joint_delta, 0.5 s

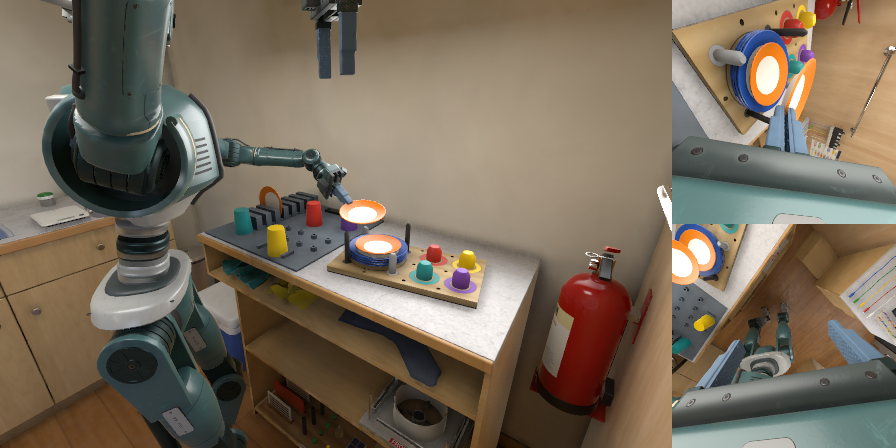R joints 157 39 -121 94 -41 105 -133, 360 -209 1374, 0 0 -100, 0 -100 0, 110. L joints 41 60 -50 95 114 -46 22, 519 208 1014, 35 -77 -53, 7 -54 84, 2. Torso joints 489. Base. Camera 200 -749 1341, 26 89 -37, 96 -29 -2

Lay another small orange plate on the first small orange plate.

R500500500500500500500500 L487383477396477548539498
